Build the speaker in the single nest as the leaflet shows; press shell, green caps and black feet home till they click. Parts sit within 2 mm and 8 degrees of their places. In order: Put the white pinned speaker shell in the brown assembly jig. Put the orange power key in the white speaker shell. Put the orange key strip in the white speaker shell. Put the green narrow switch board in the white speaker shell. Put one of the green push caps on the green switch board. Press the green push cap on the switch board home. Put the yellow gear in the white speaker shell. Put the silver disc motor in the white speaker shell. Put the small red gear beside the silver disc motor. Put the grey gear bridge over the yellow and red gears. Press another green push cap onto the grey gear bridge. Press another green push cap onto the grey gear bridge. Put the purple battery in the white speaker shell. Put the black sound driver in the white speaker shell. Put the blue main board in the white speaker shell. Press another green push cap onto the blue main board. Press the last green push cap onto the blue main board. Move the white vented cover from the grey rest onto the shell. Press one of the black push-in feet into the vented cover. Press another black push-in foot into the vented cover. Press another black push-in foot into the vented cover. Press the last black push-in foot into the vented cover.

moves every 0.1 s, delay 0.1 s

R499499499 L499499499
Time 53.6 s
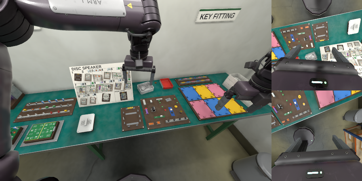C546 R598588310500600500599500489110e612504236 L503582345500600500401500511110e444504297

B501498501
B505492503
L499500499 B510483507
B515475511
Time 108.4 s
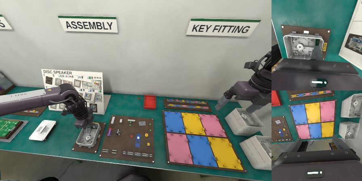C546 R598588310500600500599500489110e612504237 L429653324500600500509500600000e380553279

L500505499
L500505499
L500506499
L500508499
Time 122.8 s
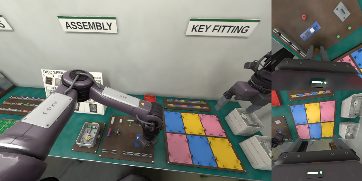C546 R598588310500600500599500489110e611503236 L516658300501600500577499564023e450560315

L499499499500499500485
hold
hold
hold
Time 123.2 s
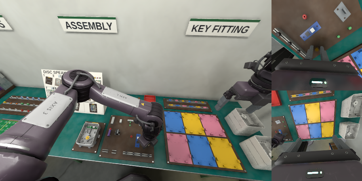C546 R598588310500600500599500489110e611503236 L516658300500600500577500564019e450560315

hold
hold
L499500500500500500496
hold
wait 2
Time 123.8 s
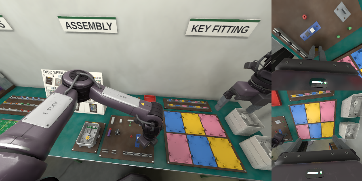C546 R598588310500600500599500489110e611503237 L516658300500600500577500564012e450560315

L499494499
L497487499
L488477500500497500500e487482502
Re499501502 L476470501500494500500e479469501
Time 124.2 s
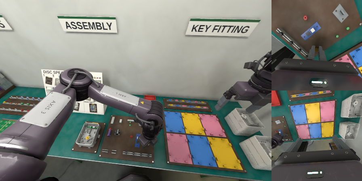C546 R598588310500600500599500489110e611503236 L515654300500600500576500565012e449558315

L463474502500490500500e467472499
L452484503500487500500e453485496
L445493503500485500500e445495492
L443498504500485500500e444496487
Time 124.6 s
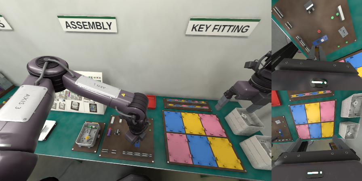C546 R598588310500600500599500489110e611503236 L498644302501600501564499577012e434548315

L442500504500484501500
L442500504499484501500
L442500504500484500500
L442500504500484500500
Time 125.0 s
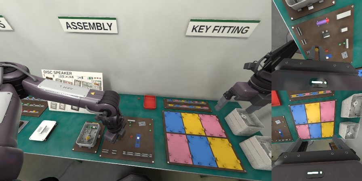C546 R598589310500600500599500489110e612504236 L473645304500600500544500590012e409548306

L441500504500484501500
L442500504500485501500
L449500504500486500500
L456500503500487500500
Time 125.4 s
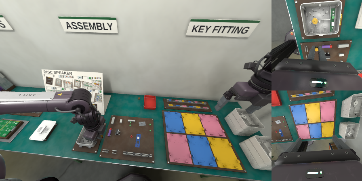C546 R598589310500600500599500489110e612504237 L446645306501600500519500598012e382550282

L467502502500491501500
L479505501500494501500
L490504500
hold
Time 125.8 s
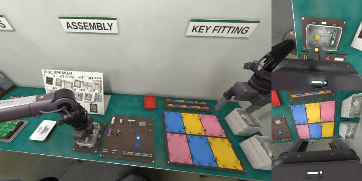C546 R598589310500600500599500489110e612504237 L436647307500600500509500600012e377551274

hold
hold
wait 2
L501499499
hold
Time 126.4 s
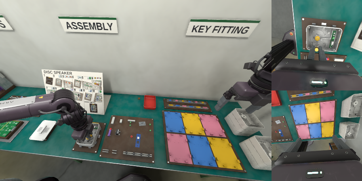C546 R598589310500600500599500489110e612504237 L436647307500600500509500600012e377552273

hold
hold
L500506499
L500512500
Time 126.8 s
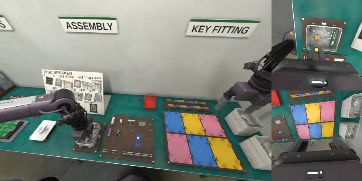C546 R598589310500600500599500489110e612504237 L436648307500600500509500600012e377552273

L500514500
L500512499
L500509499
L500506498
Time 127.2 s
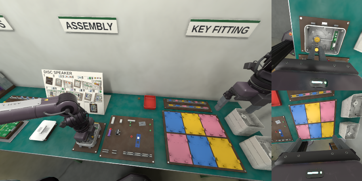C546 R598589310500600500599500489110e612504237 L436653307500600500509500600012e377553275

L500505499
L500505500
L500506499
L500506499
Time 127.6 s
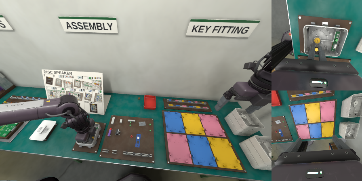C546 R598589310500600500599500489110e612504237 L436656307500600500509500600012e378554276

L500508499
L500510499
hold
hold
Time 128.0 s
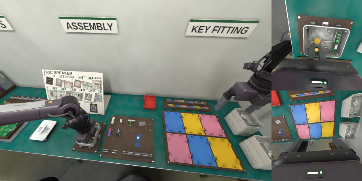C546 R598589310500600500599500489110e612504238 L436657308500600500509500600012e378554277

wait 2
L500503499
L500500499500500500510
L500499499500500500504
hold
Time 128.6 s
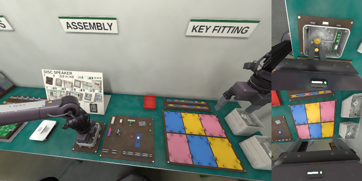C546 R598589310500600500599500489110e612504237 L436657307500600500509500600012e378554276

hold
hold
hold
hold
